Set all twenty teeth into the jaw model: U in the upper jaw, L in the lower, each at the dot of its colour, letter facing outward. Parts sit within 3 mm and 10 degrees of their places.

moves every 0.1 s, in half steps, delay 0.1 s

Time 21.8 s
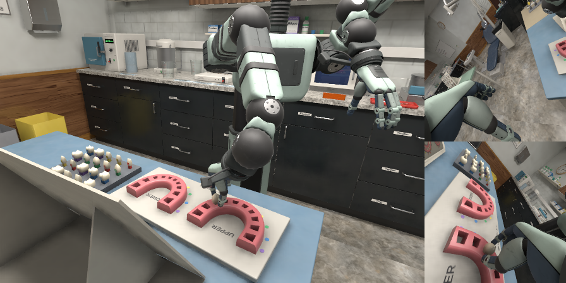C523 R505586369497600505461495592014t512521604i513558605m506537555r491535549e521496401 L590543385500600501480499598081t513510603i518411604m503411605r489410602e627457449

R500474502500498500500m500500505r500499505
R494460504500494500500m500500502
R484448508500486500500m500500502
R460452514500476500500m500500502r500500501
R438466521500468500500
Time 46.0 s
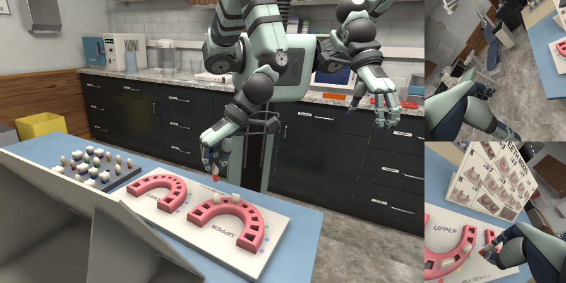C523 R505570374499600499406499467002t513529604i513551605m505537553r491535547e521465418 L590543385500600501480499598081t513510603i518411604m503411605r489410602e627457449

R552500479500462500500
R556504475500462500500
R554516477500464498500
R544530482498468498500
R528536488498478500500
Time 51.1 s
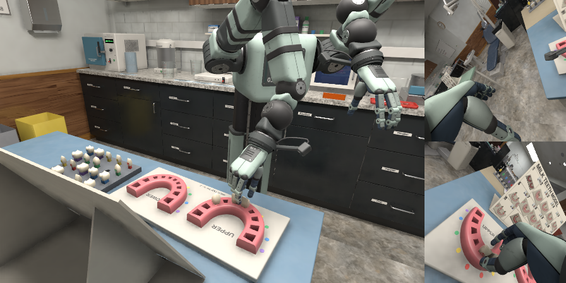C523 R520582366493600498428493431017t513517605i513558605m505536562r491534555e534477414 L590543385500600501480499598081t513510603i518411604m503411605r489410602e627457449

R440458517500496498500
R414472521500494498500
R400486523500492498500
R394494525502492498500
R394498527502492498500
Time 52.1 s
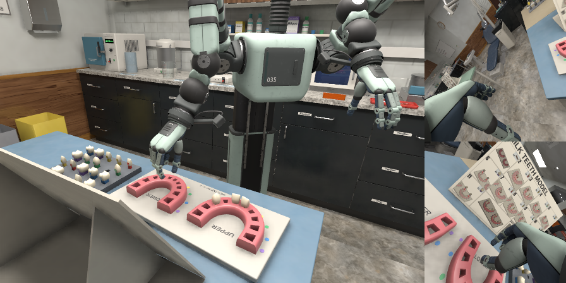C523 R473574378496600498437496422014t513520605i513558605m505536562r491534555e495462421 L590543385500600501480499598081t513510603i518411604m503411605r489410602e627457449

R396498525500492498500
R396498525500490500500
R398498527500490500500e442506539
R398498527502492498500e476506512
R398496525502492498500e490512492
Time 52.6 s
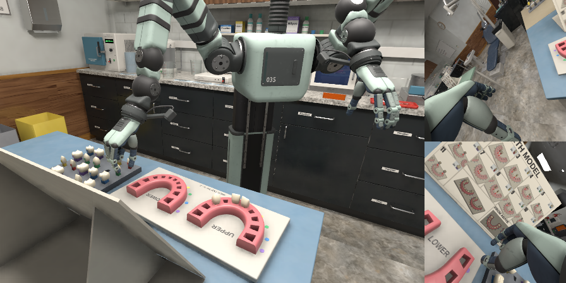C523 R442575385499600499444499417014t513520605i513558605m505536562r491534555e469463434 L590543386500600501480499598081t513510603i518411604m503411605r489410602e627458449

R398496525500492500500e486522486
R398498527500492500500e468528498
R406502525500492498500e454532510
R422508521500494498500e452534514
R444516517500496500500
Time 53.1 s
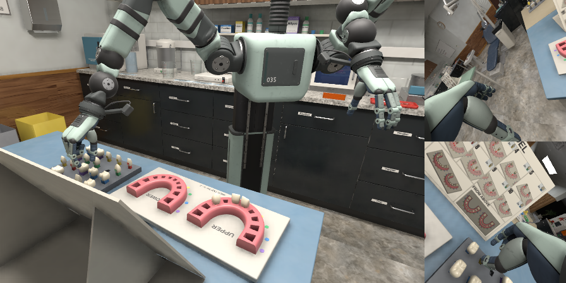C523 R417576391500600500450500413014t513520605i513558605m505536562r491534555e461470434 L590543385500600501480499598081t513510603i518411604m503411605r489410602e627458449

R470520510
R488520506498498500500
R498516502
R500510502
hold
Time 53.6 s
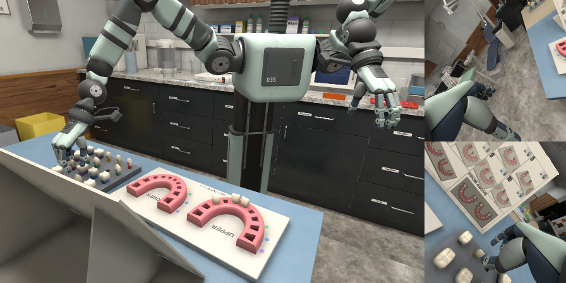C523 R412581392500600499452500412014t513520605i513558605m505536562r491534555e456475435 L590543385500600501480499598081t513510603i518411604m503411605r489410602e628458449

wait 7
R502498504
hold
R504496502
hold
R502498502
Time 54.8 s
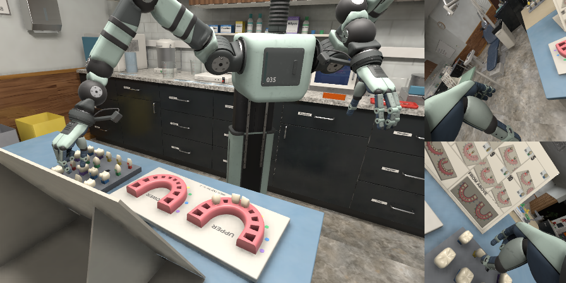C523 R412581392500600499452500413014t513520605i513558605m505536562r491534555e456475435 L590543385500600501480499598081t513510603i518411604m503411605r489410602e628458449

hold
R502500502
R502510502
R502522502
R502530502
R502530502
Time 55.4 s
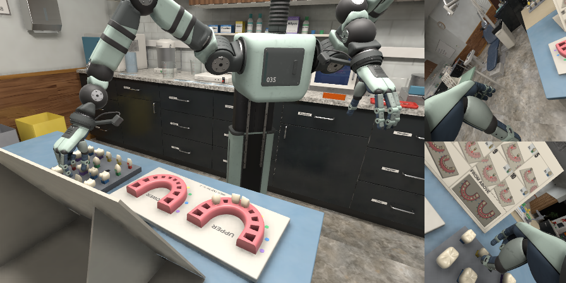C523 R413585392500600499452500413014t513520605i513558605m505536562r491534555e454478434 L590543385500600501480499598081t513510603i518411604m503411605r489410602e628458449

R502524502
R502514502
hold
hold
R502498502
hold
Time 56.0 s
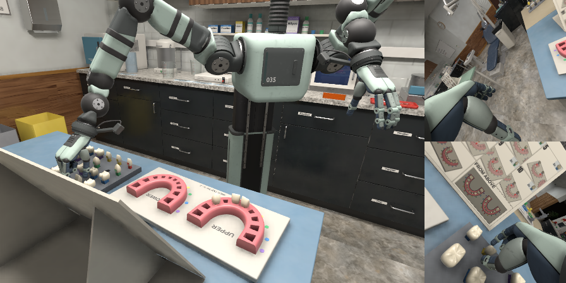C523 R413589392500600499452500412014t513520605i513558605m505536562r491534555e452481434 L590543385500600501480499598081t513510603i518411604m503411605r489410602e628458449

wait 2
Rt500504500i500497500
Rt500506500i500495500
hold
Rt500505500i500495500
Rt500505500i500495500
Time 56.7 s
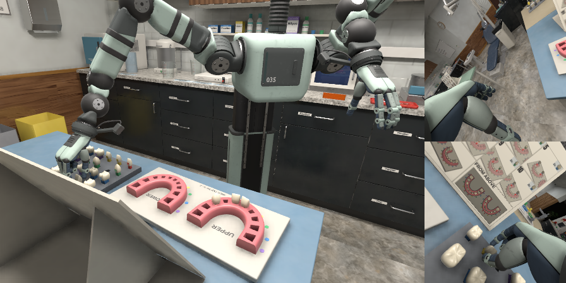C523 R413589392500600499452500412007t513525605i513554605m505536562r491534555e452481434 L590543385500600501480499598081t513510603i518411604m503411605r489410602e628458449

Rt500505500i500495500
Rt500503499i500497499
Rt500508497i501492497m500500499r500500499
Rt501513495i502487495m500500497r500500497
Rt501515495i502486495
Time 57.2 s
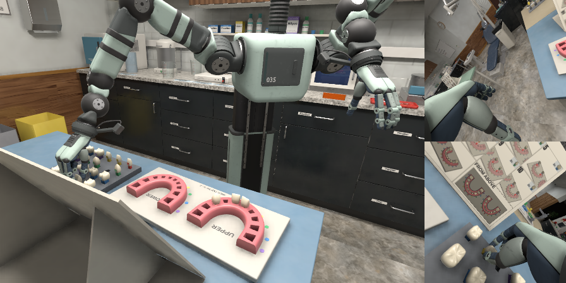C523 R413589392500600499452500412003t513528605i513551605m505536562r491534555e452481434 L590543385500600501480499598081t513510603i518411604m503411605r489410602e628458449

R502488502m500500497
R502474502m500500497r500500498
R504456502500506500500t502514495r500500498
R510440502500518500500m500500497r500500498
R522436498500528500500r500500498
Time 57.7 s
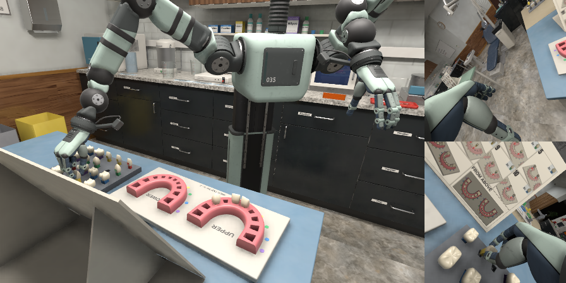C523 R413583392500600499449500414002t512529604i513550605m506537558r491534551e457475434 L590543385500600501480499598081t513510603i518411604m503411605r489410602e628458449

R534444496500534500500
R544458494500538500500m500500498r500501498
R548472492500538500500
R550484491500538500500
R550490491500538500500m500501498r500501499
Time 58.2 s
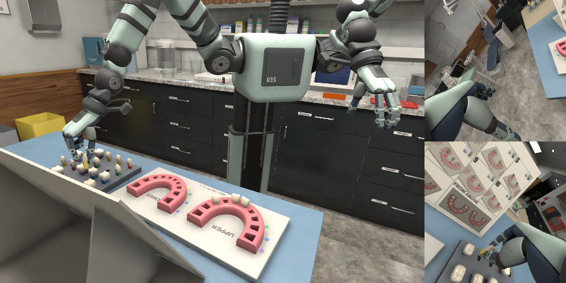C523 R423571390500600499424499435002t513529604i513550605m506537555r491534549e473464429 L590543385500600501480499598081t513510603i518411604m503411605r489410602e627458449

R550494491500538500500
R552496491500538500500
R554496491502538500500
R552498491500538500500r500501499
R552498491500538500500
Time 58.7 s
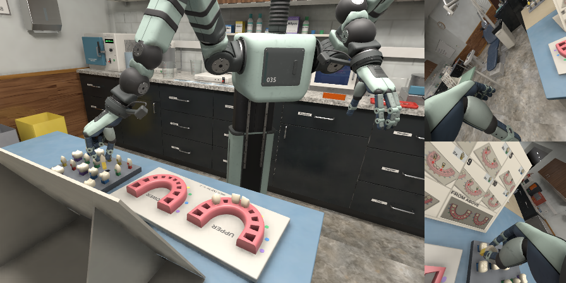C523 R435570387500600499407499462002t513529604i513550605m506538553r491535548e486463423 L590543385500600501480499598081t513510603i518411604m503411605r489410602e627458449

R552498493500538498500
R552498491500538500500
R550498491500538500500
R552498491500538500500
R552498491500538500500
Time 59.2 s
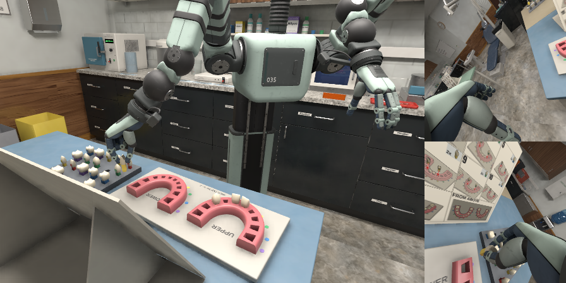C523 R449570384500600499400500497002t513529604i513550605m506538553r491536547e500465417 L590543385500600501480499598081t513510603i518411604m503411605r489410602e627458449

R552498491500538500500
R552498491500538500500
R552498491500538500500
R550498491500538500500
R550498491500538498500
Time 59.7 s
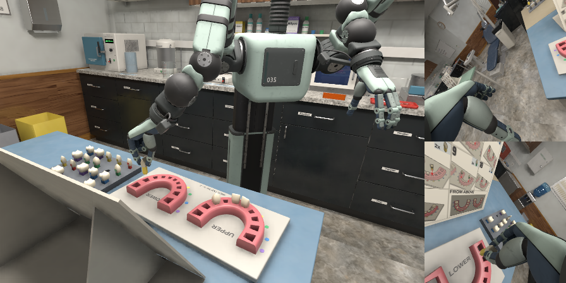C523 R464570381499600499406500535002t513529604i513550605m506538553r491536547e509469413 L590543385500600501480499598081t513510603i518411604m503411605r489410602e627458449

R552498491500538498500
R552498491500536500500
R552498491500536500500
R550498491500538500500
R550498491500538500500
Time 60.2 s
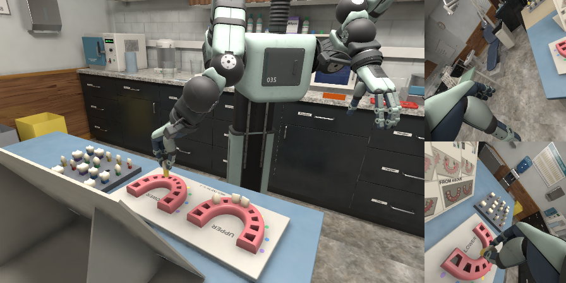C523 R477570378499600499424500565002t513529604i513550605m506538553r491536547e511473410 L590543385500600501480499598081t513510603i518411604m503411605r489410602e627458449

R550498491500538500500
R550500491500538500500
R550500491500538500500
R552498491500538498500
R552498491500538498500
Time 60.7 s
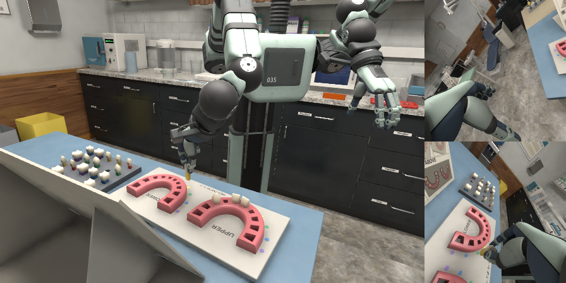C523 R491570375499600499452500588002t513529604i513550605m506538553r491536547e512479407 L590543385500600501480499598081t513510603i518411604m503411605r489410602e627458449

R552498491500538500500
R554502491500536500500
R560506489500536500500
R556516491500534500500
R544530494500530500500
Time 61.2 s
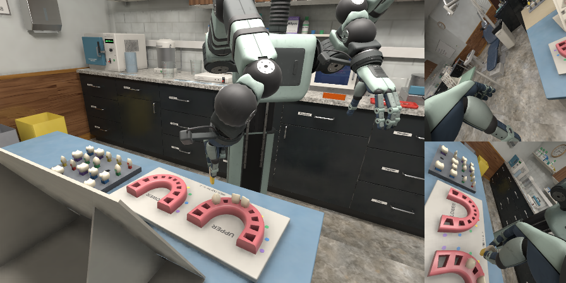C523 R506571371499600499485501599002t513529604i513550605m506538553r491536547e513486403 L590543385500600501480499598081t513510603i518411604m503411605r489410602e627457449

R526536498500520500500
R510532500
R502522502498502498500
R502514504
R500508506
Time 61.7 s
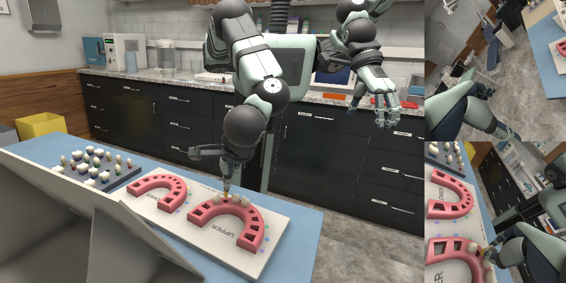C523 R510579370499600499497501600002t513529604i513550605m506538553r491536547e511493400 L590543385500600501480499598081t513510603i518411604m503411605r489410602e627457449

hold
hold
hold
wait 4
R500502500508498502500
R500506500516498502500
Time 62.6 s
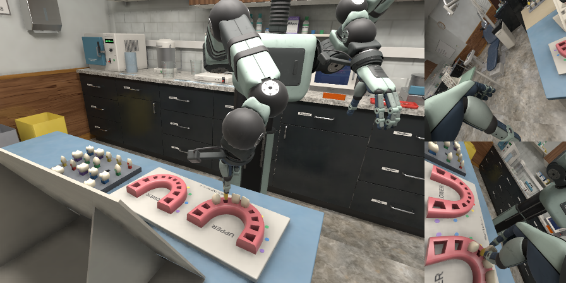C523 R510579370499600500497500600002t513529604i513550605m506538553r491536547e512494400 L590543385500600501480499598081t513510603i518411604m503411605r489410602e627457449

R502510500
R502512502
R500516504500500500500
R498520504
R500520504
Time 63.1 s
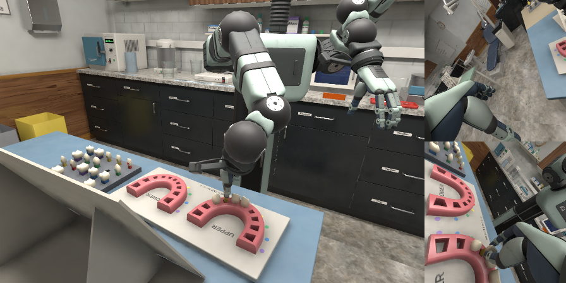C523 R510583370499600507496493600002t513529604i513550605m506538553r491536547e515500399 L590543385500600501480499598081t513510603i518411604m503411605r489410602e627457449

R500516504
R500510504
R502506504
hold
Rt502513496i503485495
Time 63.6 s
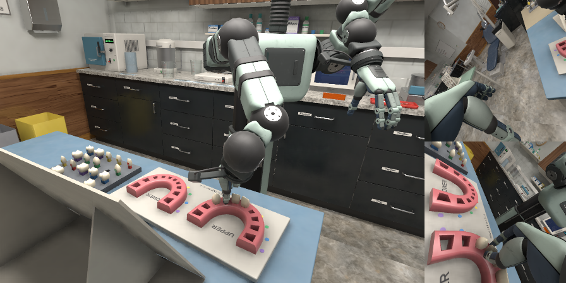C523 R510587370499600506496494600002t513529604i513550605m506538553r491536547e515502398 L590543385500600501480499598081t513510603i518411604m503411605r489410602e627457449

hold
hold
Rt500507498i500493498
Rt499500500i499500500
Ri499501500
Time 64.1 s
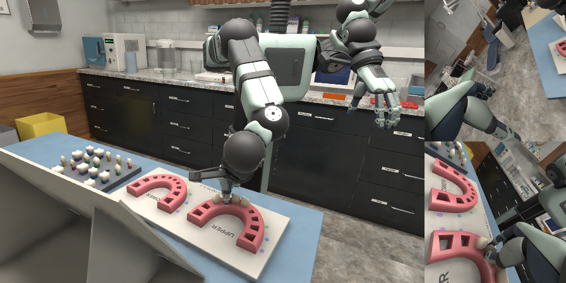C523 R511587370499600506496494600002t513529604i514550606m506538553r491536547e515502398 L590543385500600501480499598081t513510603i518411604m503411605r489410602e627457449

Rt500499500
Ri499501499
Rt500499500
Rt500495500i499505500m500500501
Rt500490500i500509500m500500503r500499504
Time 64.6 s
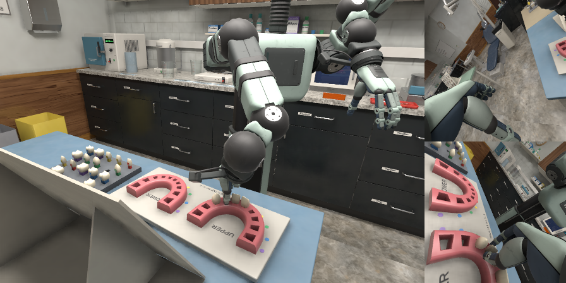C523 R511587370499600506496494600005t513527605i513553605m506538553r491536547e515502398 L590543385500600501480499598081t513510603i518411604m503411605r489410602e627458449

Rt500488499i500507500m500500504r500498505
R500498502t500489500i500503500m500499506r500498506
Rt500492500m500499506r500499504
Rt500500501r500500503
R500492504t500503500r500500502
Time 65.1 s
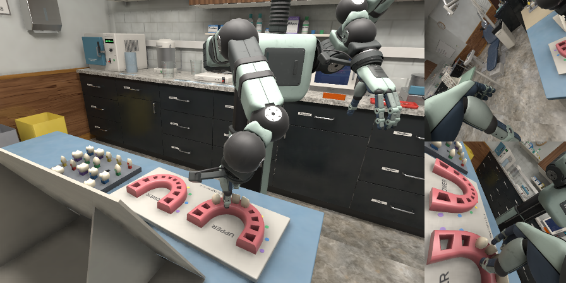C523 R510587370499600506496494600021t513514604i513560605m506537560r491534553e515503398 L590543385500600501480499598081t513510603i518411604m503411605r489410602e627457449

R500482504t500504500m499500502
R496466506500496500500t500503500
R490450510500488500500r500500501
R474448514500478500500
R454462524500470498500
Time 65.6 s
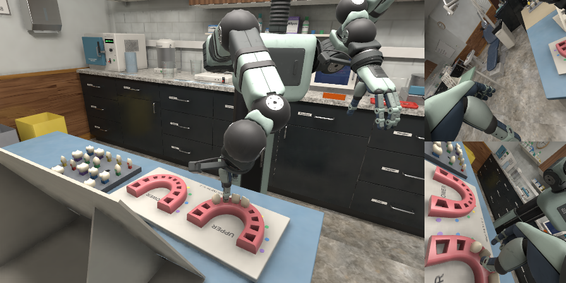C523 R509579371498600506490494599017t513519605i513560606m505536562r491534555e516494401 L590543385500600501480499598081t513510603i518411604m503411605r489410602e627457449

R444476531500464498500
R444486531500462500500
R448494529500462500500
R450496527500462500500
R452498526500462498500
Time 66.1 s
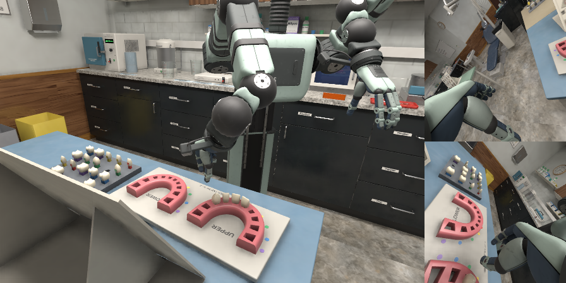C523 R495574378498600506457494590017t513519605i513560606m505536562r491534556e514482405 L590543385500600501480499598081t513510603i518411604m503411605r489410602e627458449

R452498526500460498500
R452498526500460500500
R450498527498462500500e504474516
R452498526498462498500
R452496526500462498500
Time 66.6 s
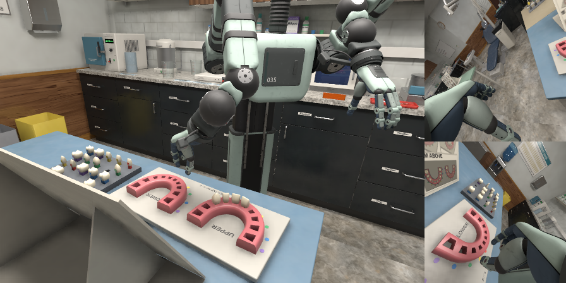C523 R481574384497600504428495569017t513519605i513560606m505536562r491534556e513474410 L590543385500600501480499598081t513510603i518411604m503411605r489410602e627458449

R452498526500462500500
R450498527500462500500
R450498527500462498500
R452498526498462498500
R452498528498462500500
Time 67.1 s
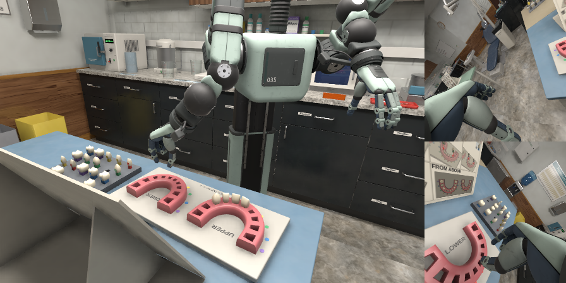C523 R469574390497600504410496543017t513519605i513560606m505536562r491534556e511469413 L590543385500600501480499598081t513510603i518411604m503411605r489410602e627458449

R450498527500462500500
R450496527500462498500
R452498526498462498500
R450498527498462500500
R450498527500460500500
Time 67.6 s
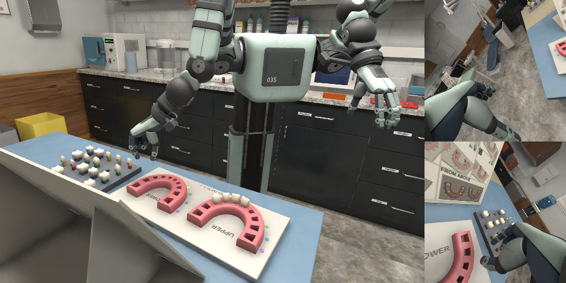C523 R456574397497600502400497508016t513519605i513560606m505536562r491534556e504465417 L590543385500600501480499598081t513510603i518411604m503411605r489410602e627458449

R452496526500460498500
R452498526498462498500
R450498527498462500500
R450498527500462500500
R452496526500462500500
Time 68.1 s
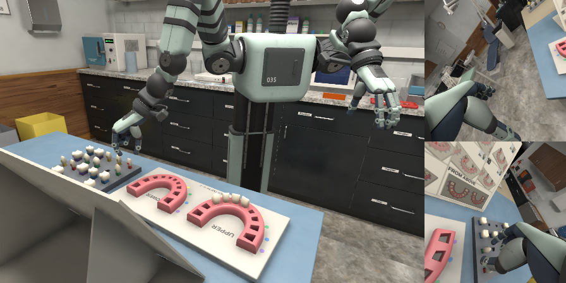C523 R443574404498600501404498472016t513519605i513560606m505536562r491534556e488462423 L590543385500600501480499598081t513510603i518411604m503411605r489410602e627458449

R452498526498462498500e431494553
R452498526500460498500e446500541
R452496526500460500500e456508526
R450496525500460500500e460514518
R448498525498460500500e458524510
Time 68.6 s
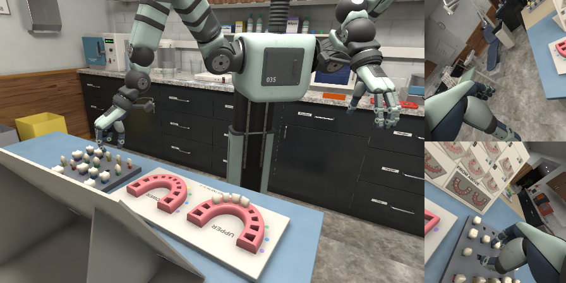C523 R428574411499600500422499438016t513519605i513560606m505536562r491534556e469462436 L590543385500600501480499598081t513510603i518411604m503411605r489410602e627458448

R448504527498460498500e454534502
R446508529498462498500e450544497
R454514524500466498500e454550490
R472520518500472500500e460546494
R488522510498482500500e470534502
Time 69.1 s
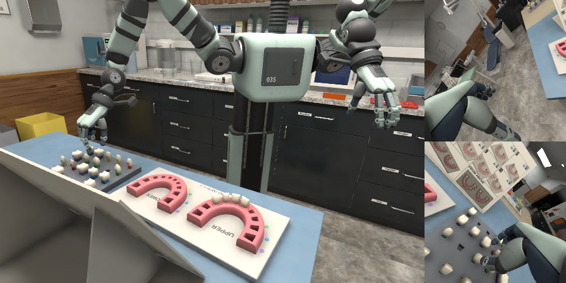C523 R415576417500600500445500417016t513519605i513560606m505536562r491534556e459470436 L590543385500600501480499598081t513510603i518411604m503411605r489410602e627458448

R498518504
R502510502
hold
hold
hold
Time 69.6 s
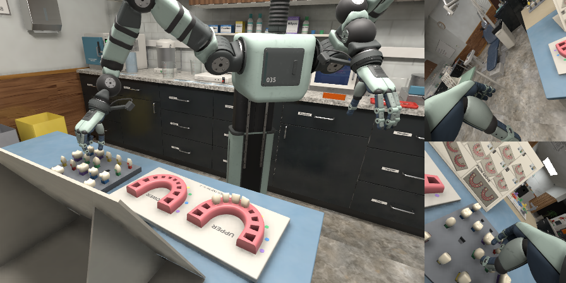C523 R413580418500600500452500412016t513519605i513560606m505536562r491534556e455475436 L590543385500600501480499598081t513510603i518411604m503411605r489410602e628458449

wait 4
R502512502
R500524502
R500532502
R500532502
R502524504
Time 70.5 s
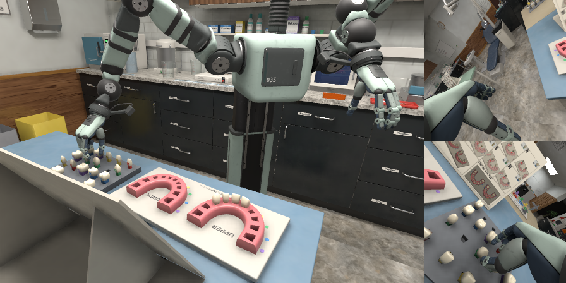C523 R413585418500600500452500412016t513519605i513560606m505536562r491534556e452478436 L590543385500600501480499598081t513510603i518411604m503411605r489410602e628458449

R502514504
R502506502
hold
R502498502
hold
hold
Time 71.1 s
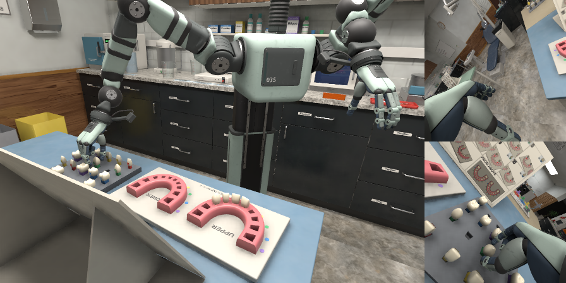C523 R413589418500600500452500412016t513519605i513560606m505536562r491534556e450481437 L590543385500600501480499598081t513510603i518411604m503411605r489410602e628458449

Rt500503500i500496500
Rt500505500i500494500
Ri500494500
Rt499505500i500494500
Rt500504500i501494500
Rt500504500i501494500
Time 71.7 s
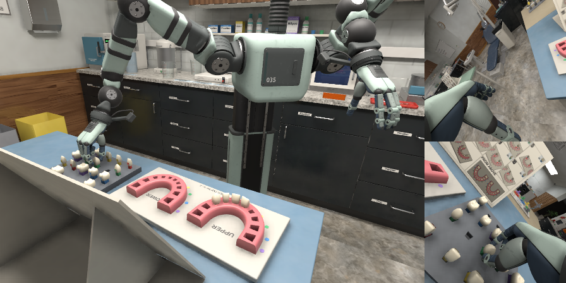C523 R413589418500600500452500412008t512524605i513553606m505536563r491534556e450481437 L590543385500600501480499598081t513510603i518411604m503411605r489410602e628458449

R502490502t501504499i501495499
R502476502t501509497i501491496m500500498r500500498
R504456500500494500500t502515495i502486494m500500497
R510438498500488500500r500500497
R526432490500480500500t501515495i502486495m500500497
